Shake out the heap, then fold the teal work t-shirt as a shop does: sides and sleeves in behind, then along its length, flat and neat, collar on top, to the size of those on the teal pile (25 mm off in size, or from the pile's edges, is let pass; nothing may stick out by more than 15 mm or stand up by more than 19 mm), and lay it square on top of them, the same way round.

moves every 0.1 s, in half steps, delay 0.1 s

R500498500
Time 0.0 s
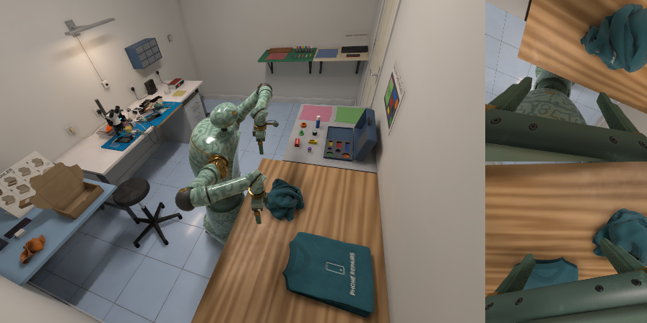C542 R489721406499600500514500599110e418671395 L501703506500600499485499401110e513652577

R511480492499500496500
R530450482497500489500 L499498501
R541432476499500484500
R545428475497500483500
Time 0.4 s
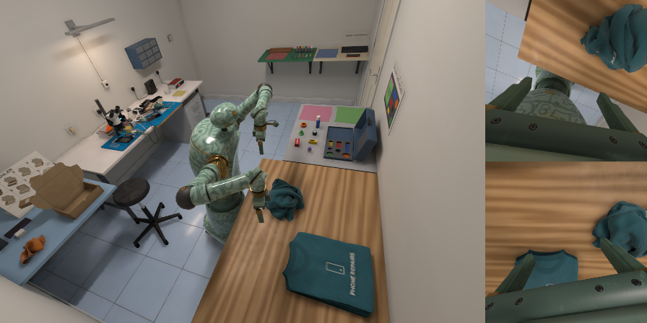C542 R495712403506600499515500599110e420667396 L501703506500600499485499401110e513652577

R548428472496500482500e523482506
R547428473499500482500
R547428473499500482500
R545426475496500482500
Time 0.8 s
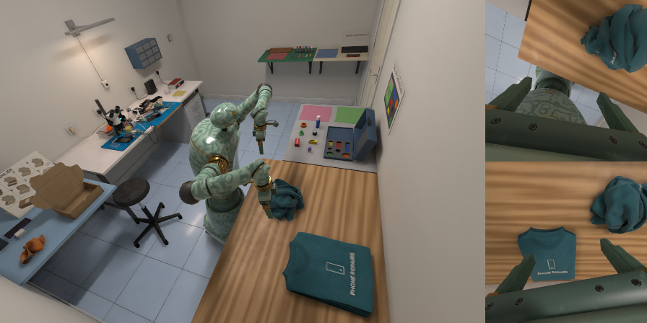C542 R505696396519598498515499599110e425662398 L501703506500600499485499401110e513652577

R547426473496500482500
R547428473497500483500
R547428473497500483500
R545428475496500482500
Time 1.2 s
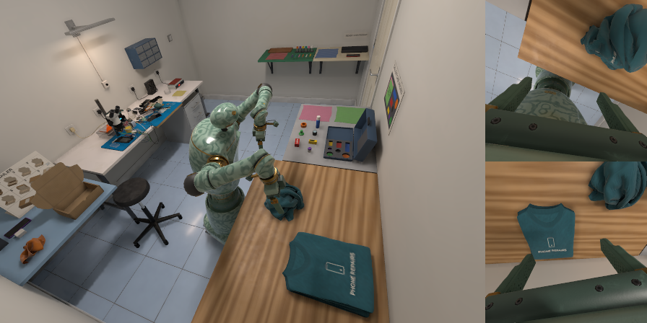C542 R515680390531595496515500599110e433655402 L501703506500600499485499401110e513652577

R531446480497500486500
R513476490499500493500
hold
R500500500
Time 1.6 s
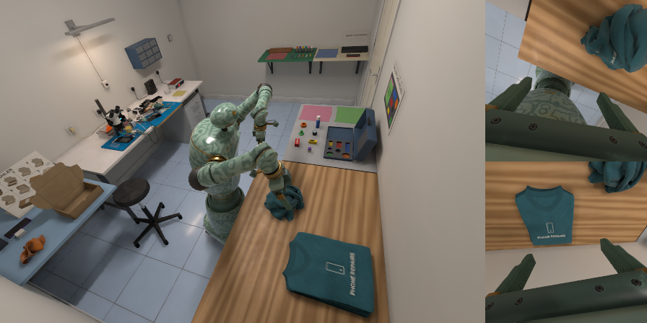C542 R519673387537593495515500599110e436653404 L501703506500600499485499401110e513652577

hold
R499498501 B499497497
B496491491
B492482482
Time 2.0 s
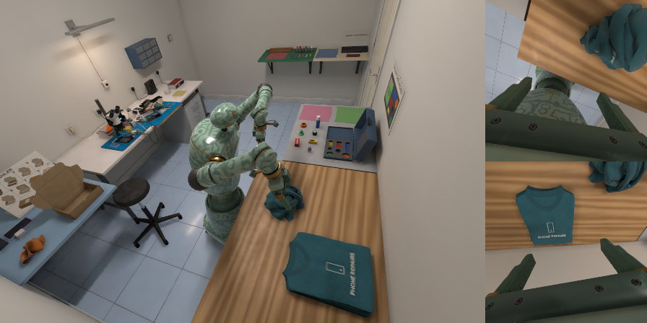C542 R517673385537593494516500599110e433652402 L500703504500600499484499401110e513652575

B488474474
B485468468
B484465465
B483464463
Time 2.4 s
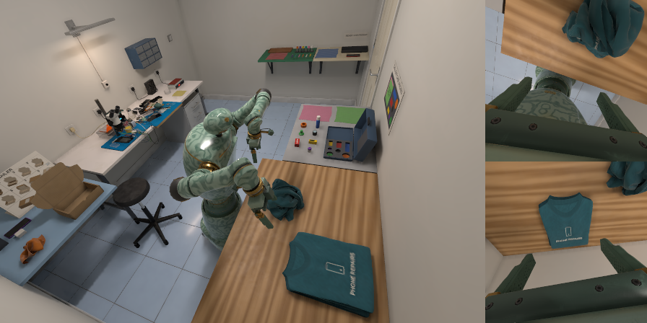C542 R495673364536593491525500597110e413653389 L489703483500600499475499403110e508652553

B484465465
B486469469
B488475474
B491482481
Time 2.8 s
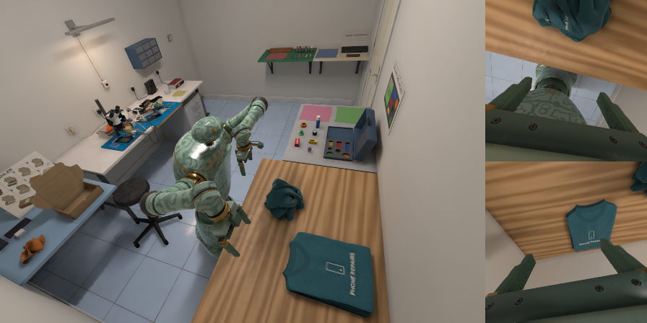C542 R469673344535593487535500594110e391653378 L475703464500600500466500406110e502652532

B496490491
hold
hold
hold
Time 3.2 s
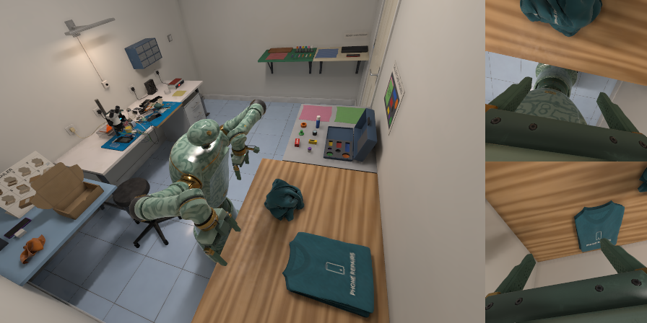C542 R466673341535593487536500593110e387653376 L473703461500600499464499407110e500652528

hold
hold
hold
hold
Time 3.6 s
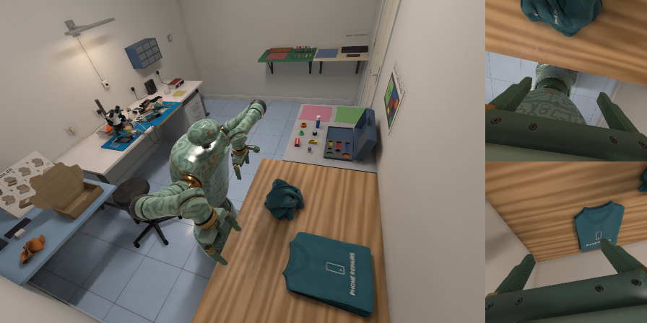C542 R465673341535593487536500593110e387653376 L473703461500600499464499407110e500652528

hold
hold
L527524516500500500493
L555550530500500500486
L566560536
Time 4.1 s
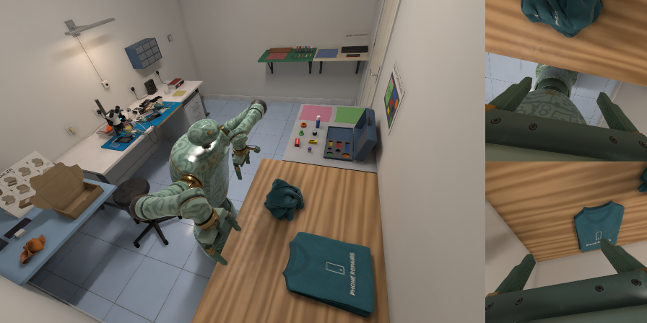C542 R465673341535593487536500593110e387653376 L477707463500600499464499407096e505656532

L566560536500500500493
L563558536
L562558534501500499494
L565560534e532560538
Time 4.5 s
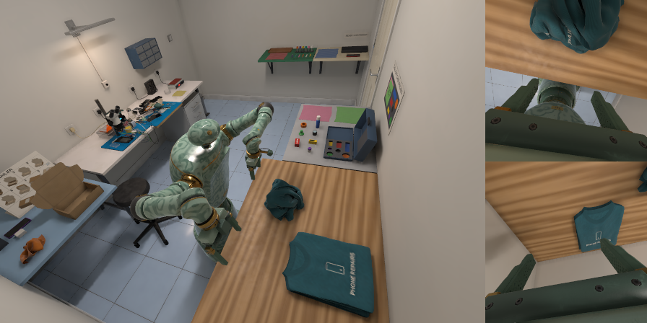C542 R465673341535593487536500593110e387653376 L492720471500600499464499407083e513667542

L565558534500500500493e528562543
L565558534
L563558533500500500493
L563558533
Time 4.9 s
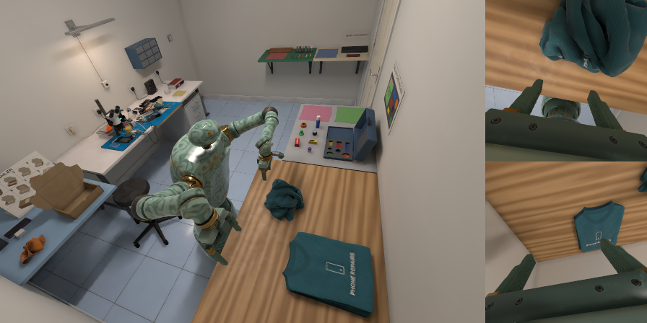C542 R466673341535593487536500593110e388653376 L507734478500600499464499407069e519680551

L562558534501500499493
L563558533
L559554531
L537532520
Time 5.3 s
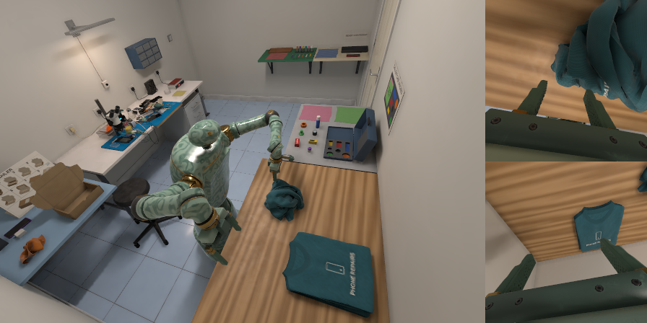C542 R465673341535593487536500593110e388653376 L521747485499600500464500407062e521691559

hold
hold
hold
hold
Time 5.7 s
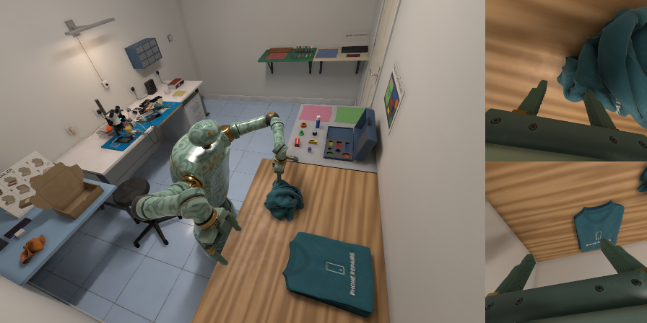C542 R465673341535593487536500593110e388653376 L524750487500600500464500407062e521692559

hold
hold
L499496501
hold
hold
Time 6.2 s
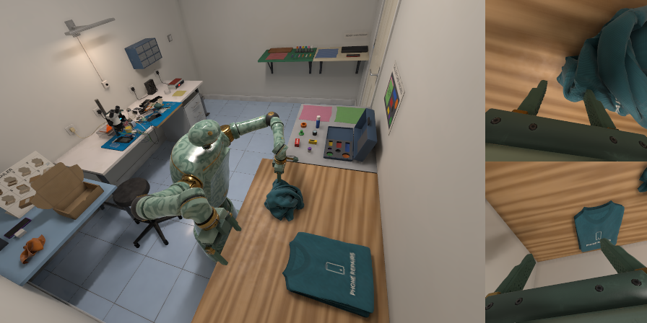C542 R465673341535593487536500593110e388653376 L524749487500600500464500407062e521692559

hold
L501532499
L504564496
L504576496
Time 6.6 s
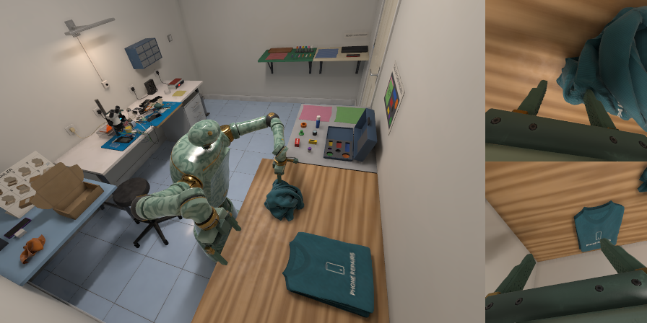C542 R465673341535593487536500593110e388653376 L525756487500600500464500407062e521696559

L506570497
L503548500
L500528500499500499500
L499522501e496522504
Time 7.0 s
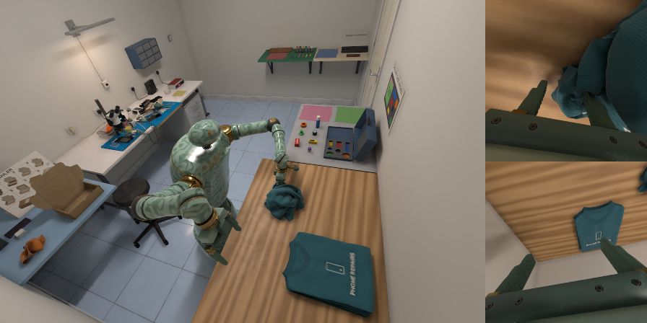C542 R465673341535593487536500593110e388653376 L526767486500600499464500407062e522703558

L500524503500500500490
L501522504
L501520507506500500488
hold
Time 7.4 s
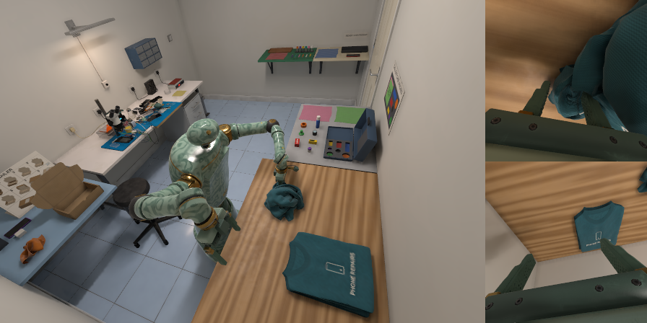C542 R465673341535593487536500593110e387653376 L525768485500600497464497407042e521705559

L501520510506500500490
hold
L501520510507498501496
hold
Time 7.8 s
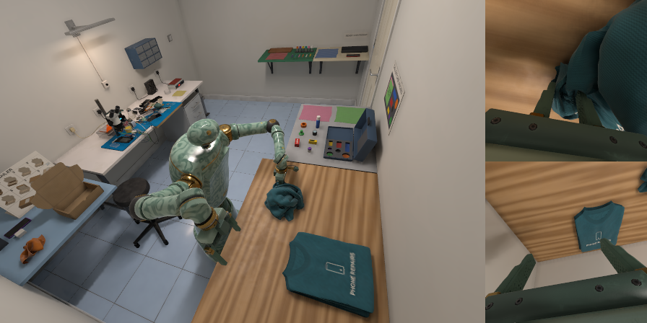C542 R465673341535593487536500593110e387653376 L525768485500600497464497407033e521705559

L501520510506500500490
L501520510506500500490
L501520510507500501494
hold
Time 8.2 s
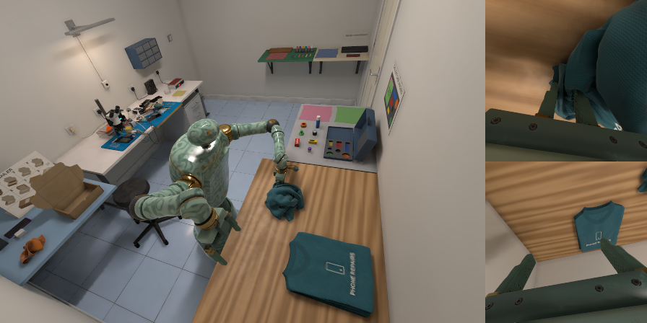C542 R465673341535593487536500593110e387653376 L525768485500600497464498407024e521705559

L501522510506500500490
L501522510506498500490
L501520510506498500490
hold
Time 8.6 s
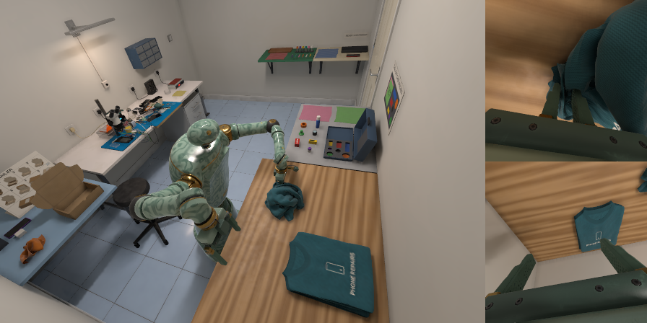C542 R465673341535593487536500593110e387653376 L525768485501600497464498407017e521705559

L500520508506500503492
L500520508506500503492
L500520508504500501493
L500520508504500501493
L500520508504498501493
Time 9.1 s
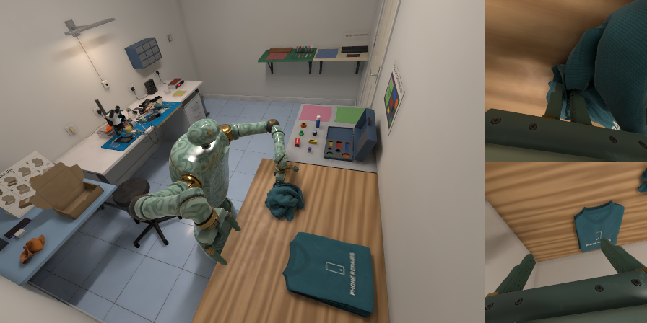C542 R465673341535593487536500593110e387653376 L525768485501600498464498407013e521705559

L500520508504498501493
L501520507504500501494
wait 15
L499484501
L497446494
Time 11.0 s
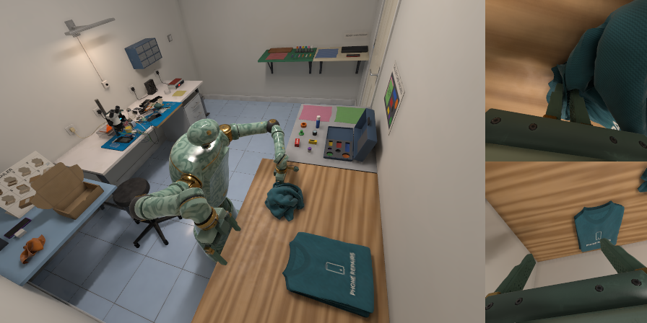C542 R465673341535593487536500593110e387653376 L525767485500600498464498407012e521704558

L496424487503500500495
L494410486501500499495
L496408484496502490495
L500410483492506483500
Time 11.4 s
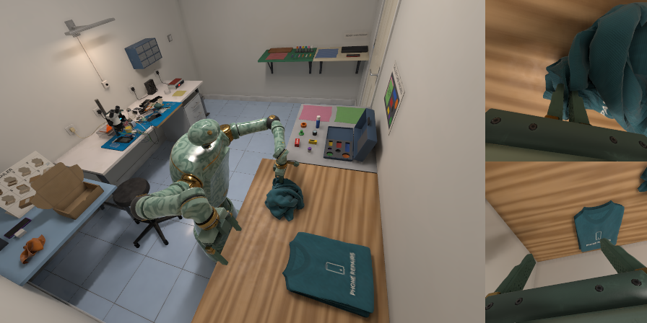C542 R465673341535593487536500593110e387652376 L525750483502600499464500407010e521691556

L504406482489508480500
L503406480487510479500
L501408482487510479500
L504406482487508479500e489462503
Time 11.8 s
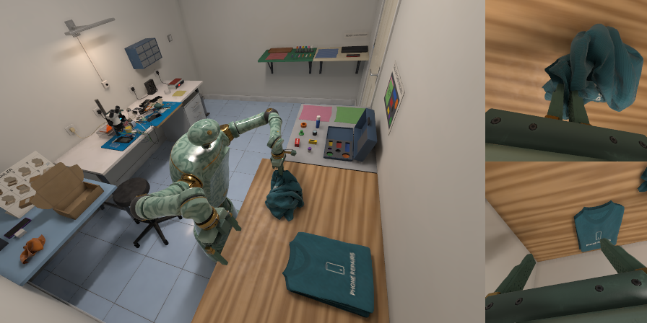C542 R465673341535593487536500593110e387652376 L525730478517598490458498409010e518680557

L504406482487508479500
L503408480487508479500
L503408480487510479500
L503406480487510479500
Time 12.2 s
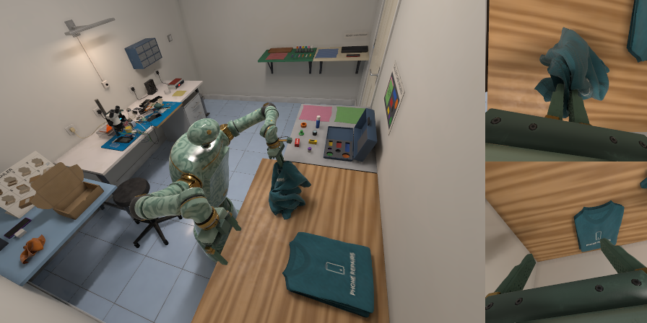C542 R465673341535593487536500593110e387652376 L526709474532593479452497412010e515671557

L501404482487508479500
L501406482487508479500
L503406480487508479500
L503404480487510479500e487478490
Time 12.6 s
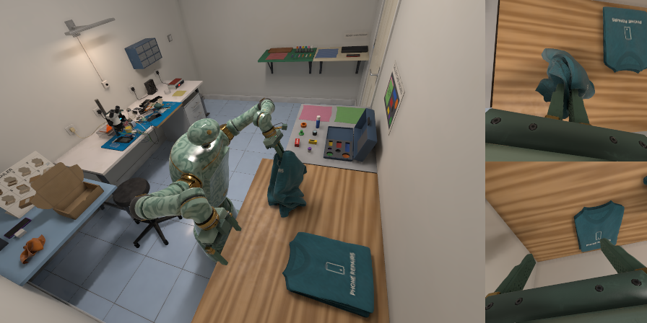C542 R465673341535593487536500593110e387652376 L526688470544584468446497416010e511663555

L500404480487510479500
L501404482486508477500
L500402480486508477500
L500402480486510477500
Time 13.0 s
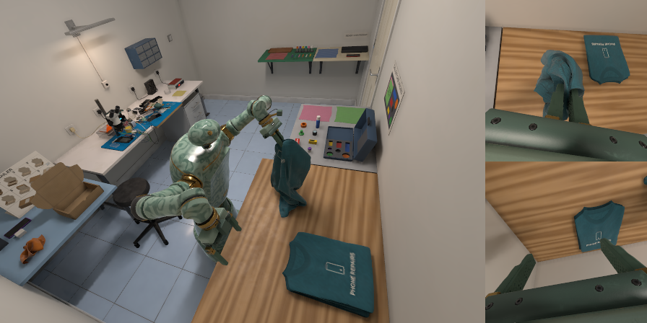C542 R465673341535593487536500593110e387653376 L527666466554573458440498420010e508657553

L500402480487510476500
L500410483487508479500
L499444490493504487500
L500480497497502494500
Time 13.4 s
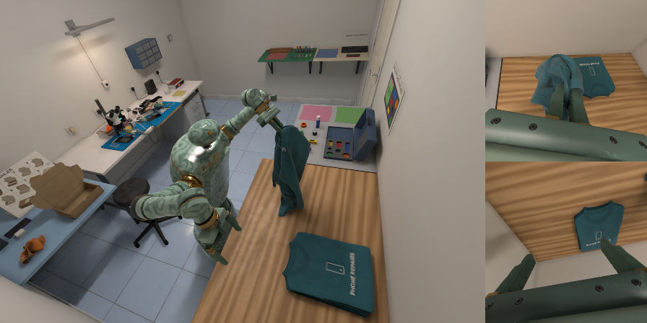C542 R465673341535593487536500593110e387653376 L527647462561560449435501424010e505653549

hold
hold
hold
hold
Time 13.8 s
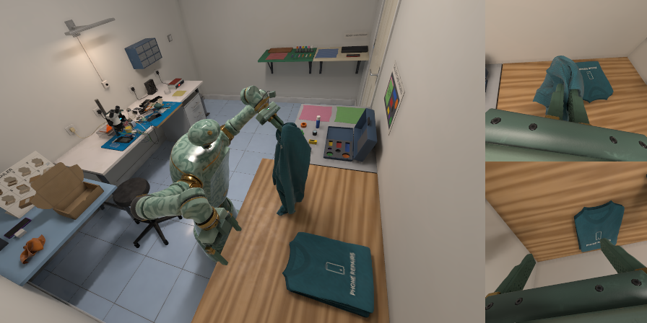C542 R466673341535593487536500593110e387653376 L527646462562559448435502424010e505653549

hold
L496500501
hold
L499498501
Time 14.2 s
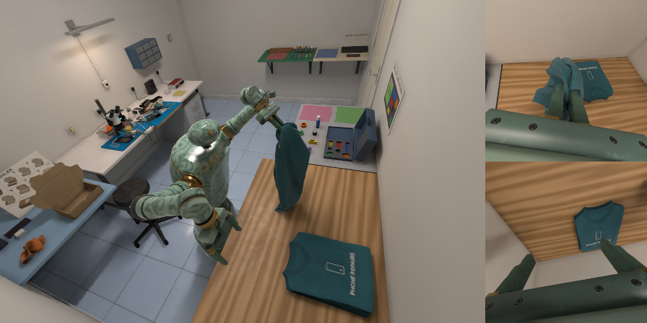C542 R465673341535593487536500593110e387653376 L527646462562559448435502424010e505653550

hold
hold
hold
hold
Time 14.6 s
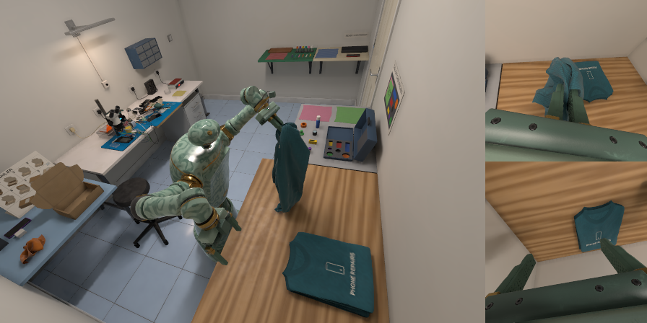C542 R465673341535593487536500593110e387653376 L527646462562559448435502424010e505653550

R499496501
R499492501e497488503 L496492501e500494500
R497484503e496478507 L496482501e494484503
R494476503e497470508 L494474503e489474506
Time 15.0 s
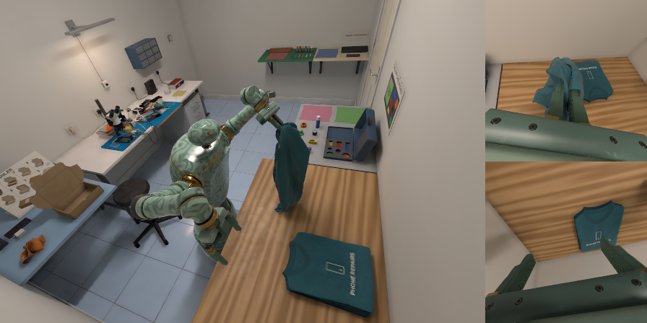C542 R466672341535593487536500593110e387650377 L527645462562559448435502424010e504651550

R496470501e497464508 L494470503e489470506
R499464501e497456508 L496462501499502499500e487464504
R499458501499500499500e497452508 L499458501e486460506
R497452500e500450511 L499452501e483456503
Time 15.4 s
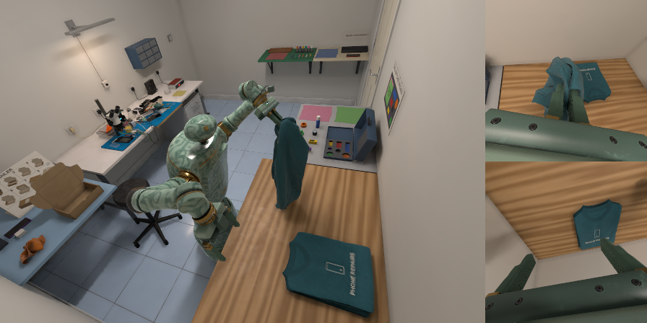C542 R465664342535593487536500593110e387641379 L526637462562559448435502424010e501643551

R499446501e504448513 L499444501e482454499
R499450501e504452510 L499448501e484456499
R499456501e501456507 L497456500499500499500e489460500
R499460501e500458506 L497462500e490464501
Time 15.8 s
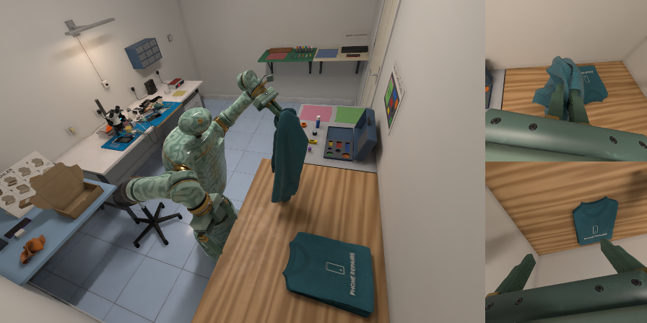C542 R464653342535593486536500593110e387630381 L526626462562558448435502424010e498634551

R500460500e500458506 L499460501e490462501
R500460500e501456504 L499458501e489462500
R500458503e503456506 L499456501e489460500
R499460501e501458504 L499458501e489462500
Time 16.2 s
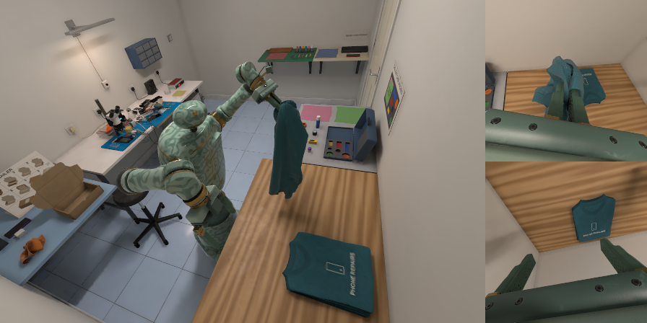C542 R464644342535593486536500593110e388620382 L526617462562558448435502424010e495625551

R500462500e500460503 L499462501e492464500
R500460500e501458504 L499460501e492462500
R500458500e501456504 L500458500e490460499
R499458501e501458504 L499458501e492460497
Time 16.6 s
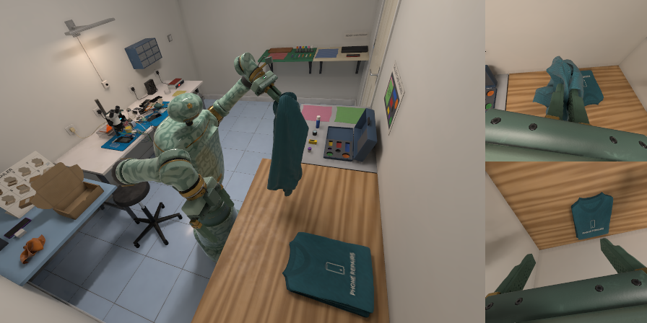C542 R465635342535593486536500593110e388611383 L526608462562558448435502424010e493616551

R500458503e501458504 L499458501e492460497
R501460501e501460504 L499460501e493462499
R500458500e503462503 L500458500e492462497
R500458500e503462503 L500458500e492462497
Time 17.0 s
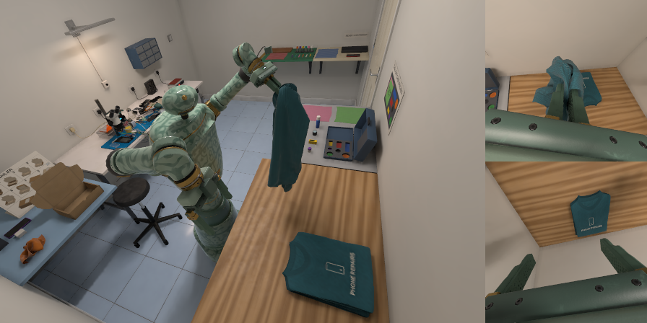C542 R465626342535593486536500593110e389602384 L526600462562558448435502424010e491608550

R499462501e501462501 L499460501e493462499
R499464501e501464501 L499462501e493464499
R500462500e503466500 L499462501e494466497
R500462500e503464500 L500462500e494464497
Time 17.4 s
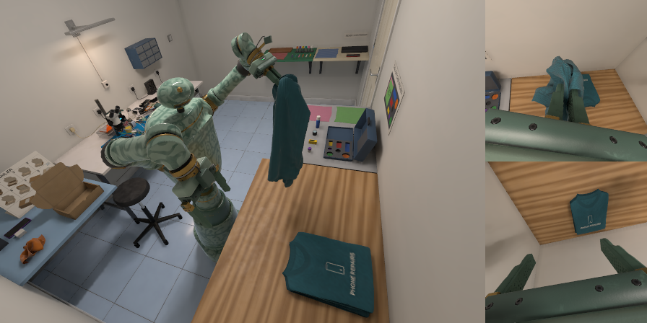C542 R465618342535593486536500593110e390594385 L526591462562558448435502424010e490600550

R500464500e501462501 L500462500e496464499
R499462501e501464501 L499460501e494464497
R499462501e503464500 L499460501e494464497
R499464501e501464501 L499466501e496466499
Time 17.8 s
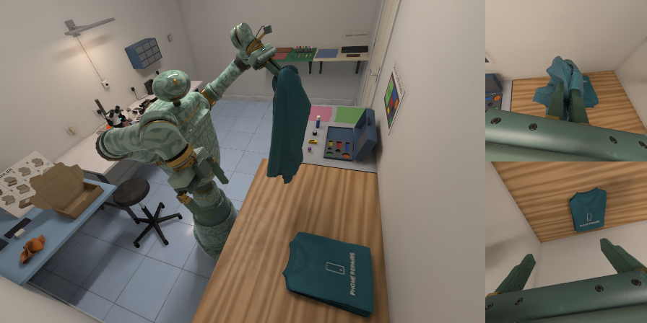C542 R465610342535593486536500593110e390586385 L526583462562558448435502424010e488592550

R500466500e503466500 L499466501e497466500
R500466500e503466500 L500464500e497466497
R500464500e503464500 L500462500e496464496
R499462501e504464501 L497462500e497464497
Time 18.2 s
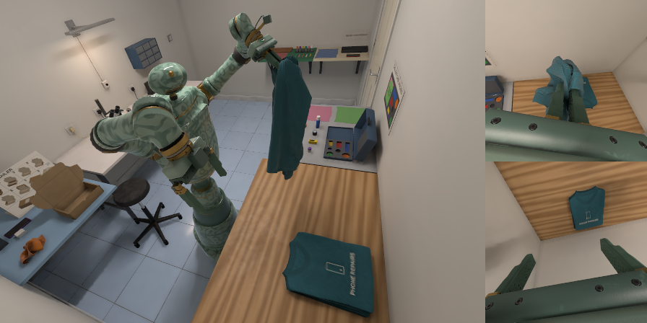C542 R465602341535593486536500593110e390578385 L526575462562558448435502424010e488584549

R499464501e503464500 L499464501e497466497
R499464501e503466500 L499466501e499466499
R500464500501500501500e504466499 L499464501e497466497
R500462500e506464500 L500460500500500500500e499464496
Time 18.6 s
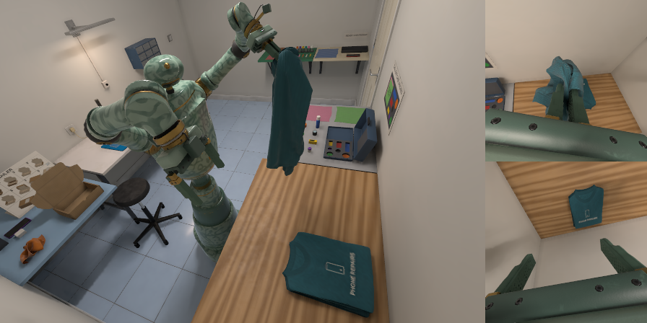C542 R465594341535593486536500593110e391571386 L526568462562558448435502424010e487577549

R500464500e500460500 L500462500e499464499
R500468503e493460499 L499468501e501466501
R499476501e494470497 L499476501e503474503
R500484500e497482497 L499482501e501482501
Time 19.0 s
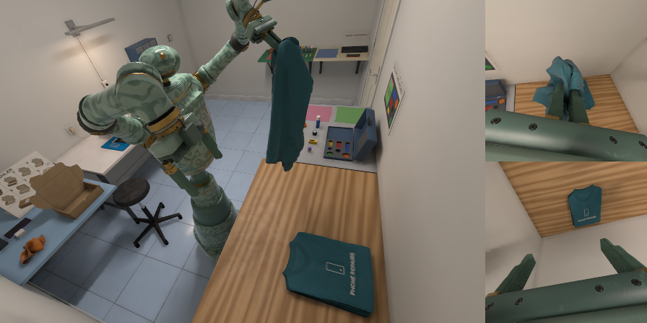C542 R465587341534593486536500593110e391562385 L527560462562558448435502424010e487569549

R500492500e500492500 L500490500
hold
hold
L497496503
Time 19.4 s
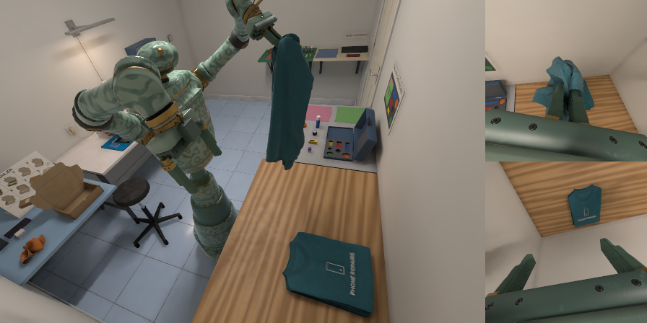C542 R465586341534593487536500593110e391562385 L527559461562558448435502424010e487569549

hold
hold
hold
hold
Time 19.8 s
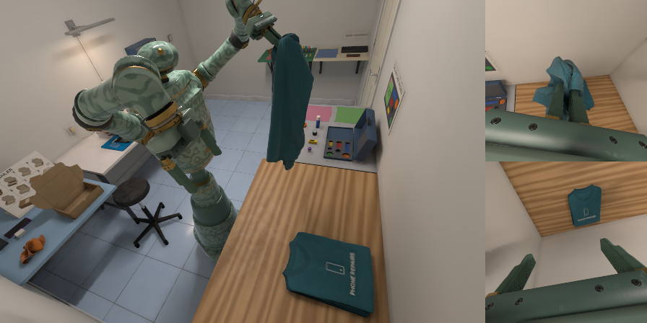C542 R465586341534593486536500593110e391562385 L527559462562558448435502424010e487569549

hold
hold
hold
hold
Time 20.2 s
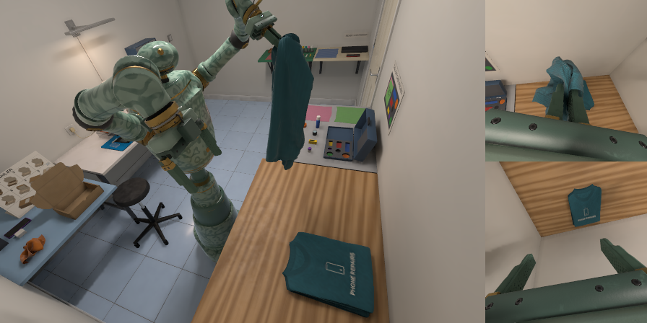C542 R465586341534593486536500593110e391561385 L527559462562558448435502424010e487568549

hold
hold
L496516493
L483604460
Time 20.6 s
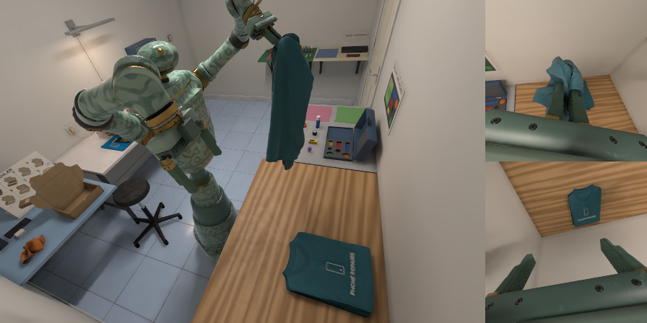C542 R465586341534593486536500593110e391561385 L527559461562558448435502424010e488569549

L473666439
L496532487
L521374555500502503500
L524444586
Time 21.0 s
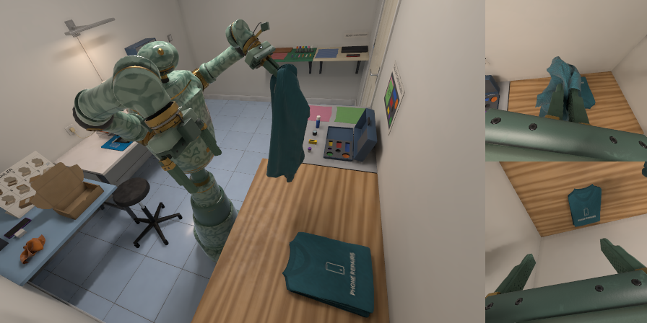C542 R466586341534593487536500593110e391561385 L526571456563558448435502424010e489571550

L521602586
L520608551
L503468486
L479362436
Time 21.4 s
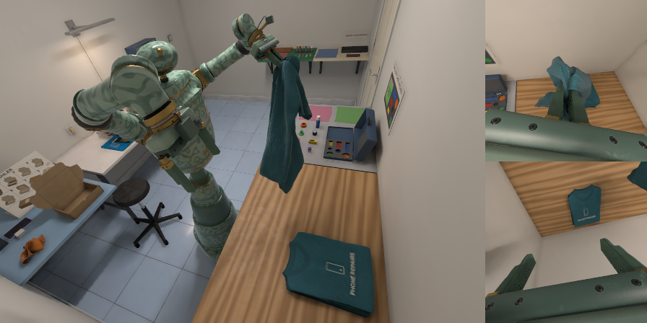C542 R466585343534593486536500593110e391562385 L531579471562558448435501424010e493578560

L455456409
L452618409
L490560476
L528386554
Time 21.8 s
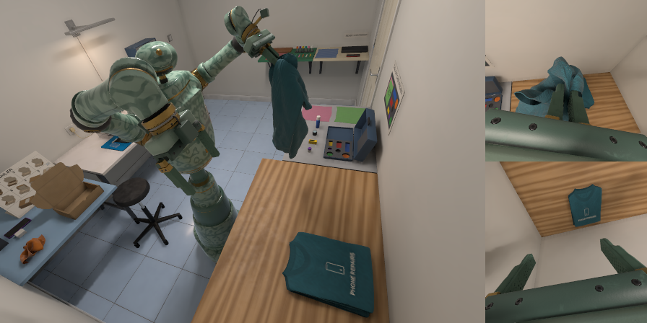C542 R464586340535593487536500593110e390562385 L522580452562559449435502424010e492576548

L524356564
R492496503 L497434525
L492486497
hold
